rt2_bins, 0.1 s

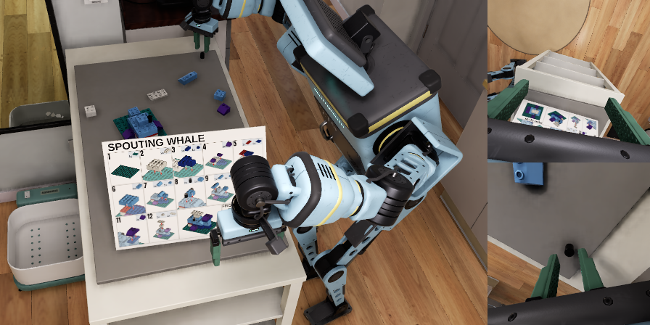R 286 -648 65, -2 1 -100, 63 -77 -2, 28. L 583 396 380, 0 0 -100, 100 -10 0, 110. Base. Camera 872 918 1296, -30 -60 -74, -92 39 6

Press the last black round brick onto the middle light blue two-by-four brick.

0 128 128 122 128 128 128 191 128 128 128 128 128 128 0 128 128 128
